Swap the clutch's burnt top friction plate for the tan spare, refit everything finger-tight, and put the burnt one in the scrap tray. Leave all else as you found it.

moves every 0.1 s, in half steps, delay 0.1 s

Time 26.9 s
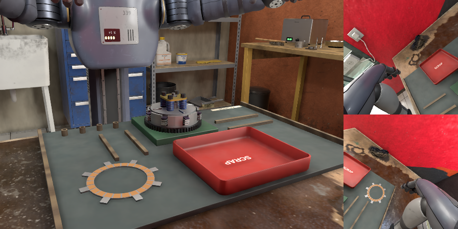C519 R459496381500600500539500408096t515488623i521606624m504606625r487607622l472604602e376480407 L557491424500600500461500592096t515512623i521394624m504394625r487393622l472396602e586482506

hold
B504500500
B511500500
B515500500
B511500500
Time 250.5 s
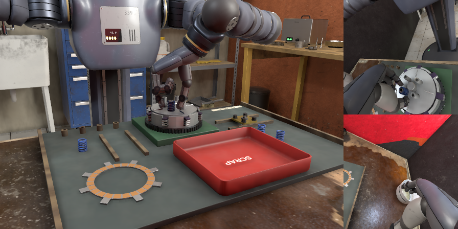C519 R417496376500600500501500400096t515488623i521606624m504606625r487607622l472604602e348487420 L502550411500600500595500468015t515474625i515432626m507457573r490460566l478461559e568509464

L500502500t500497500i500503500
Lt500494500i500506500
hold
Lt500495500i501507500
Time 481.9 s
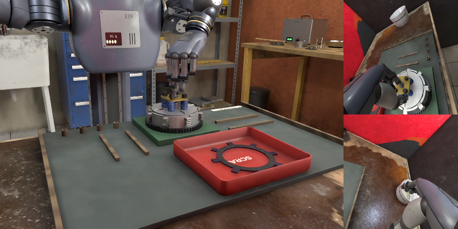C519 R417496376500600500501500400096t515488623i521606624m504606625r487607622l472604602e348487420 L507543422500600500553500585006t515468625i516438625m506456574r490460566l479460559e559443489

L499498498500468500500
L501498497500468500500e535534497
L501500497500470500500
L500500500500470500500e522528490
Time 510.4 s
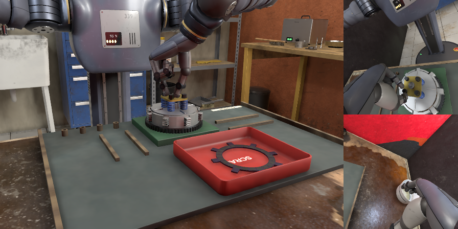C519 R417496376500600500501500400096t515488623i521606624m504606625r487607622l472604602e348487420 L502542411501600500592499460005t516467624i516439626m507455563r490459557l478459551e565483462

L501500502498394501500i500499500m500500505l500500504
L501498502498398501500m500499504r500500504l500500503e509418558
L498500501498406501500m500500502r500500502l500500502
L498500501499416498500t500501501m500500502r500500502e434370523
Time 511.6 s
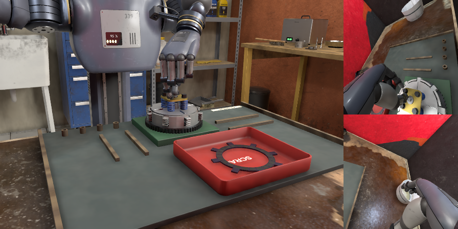C519 R417496376500600500501500400096t515488623i521606624m504606625r487607622l472604602e348487420 L503542411500600500538500592005t515467624i516438626m507456574r490460566l479461559e546439480

L502500499501478502500
L502498499501478502500
L500498500500472500500
L500500500499444498500
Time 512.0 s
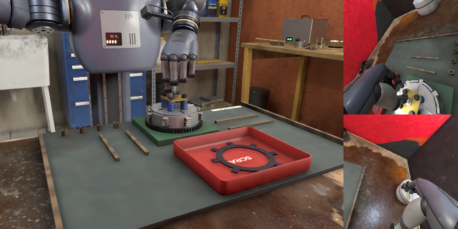C519 R417496376500600500501500400096t515488623i521606624m504606625r487607622l472604602e348487420 L503542411500600501522499598006t515468624i516438626m507456574r490460566l479461560e548441479

L500502500500412500500e491524460
L499500498500394500500e499548441
L502502499500390500500e496566427
L501504502500390500500e487576421
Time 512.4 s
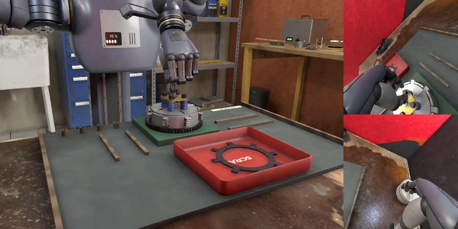C519 R416496376500600500501500400096t515488623i521606624m504606625r487607622l472604602e348487420 L503542411499600500474500596006t515468624i516438626m507456574r490460566l479461560e548446472

L501504502500390500500e463560431
L499504503502392499500
L498504501502392499500t500496500i500504500
L498504501502390499500t500495500i500506500
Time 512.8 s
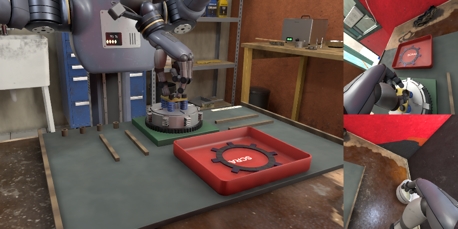C519 R417496376500600500501500400096t515488623i521606624m504606625r487607622l472604602e348487420 L503543411499600499407500536006t515468624i516438626m507456574r490460566l479461560e541459457

L500504500500396500500t500495500e458526469
L500504500500434500500t500501500i501506500
L501502502500476500500t501496499i501504499
Lt501491497i501509497m500501498r500500498l500500498
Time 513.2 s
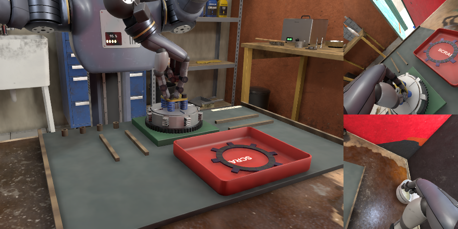C519 R417496376500600500501500400096t515488623i521606624m504606625r487607622l472604602e348487420 L503543411500600500406500467001t515465625i516443626m507456574r490460566l479461560e532464451

Lt502484495i502512495m500500497r500500497
L500500500500506500500t501484494i502513494l501500497
L500500500500542500500t501484495i502513495m500500497r500500497l501499497
L500500500500584500500m500500497r500500497
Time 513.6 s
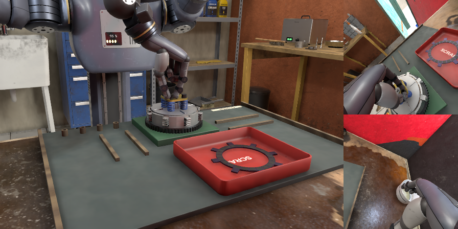C519 R417496376500600500501500400096t515488623i521606624m504606625r487607622l472604602e348487420 L503543411500600500406500466000t515465624i516445625m507456572r490460564l478461558e532464451

L502498499500604500500m500500497l501500498e540472532
L502500499500608500500m500500497r500500497l500500498
L502500499500610500500e566482543
L500500500500610500500m500500497r500499497l500500498
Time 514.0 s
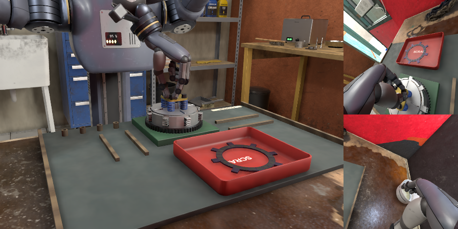C519 R416496376500600500501500400096t515488623i521606624m504606625r487607622l472604602e348487420 L503543411500600500404500527000t515464624i516444625m507456569r490460561l479460555e541459457

L500500500500608500500e585502555
L502500499500608500500m500500497r500499498l500499498
L502500499500608500500e586520563
L503500501501604502500m500499498r500499498
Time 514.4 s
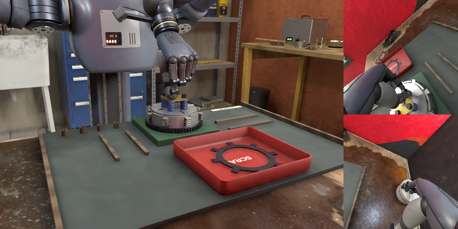C519 R417496376500600500501500400096t515488623i521606624m504606625r487607622l472604602e348487420 L502543411500600501455500590000t515464624i516444626m507456566r490459558l479460553e558460468

L503500501501590502500e546508549
L502500499501572502500
L502500499501562502500i503515494m500500499r499498499l500499499e519504521
L502500499499558503500
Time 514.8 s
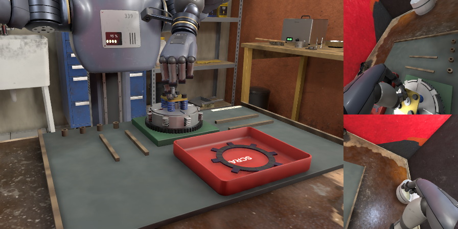C519 R417496376500600500501500400096t515488623i521606624m504606625r487607622l472604602e348487420 L502543411501600501532499595000t515463624i516444626m507455563r490458556l478459552e569462478

L501500497498558501500e536560505
L503502497500560500500e544594498
L505502496501560502500e536602493
L505502496501566502500e521606483
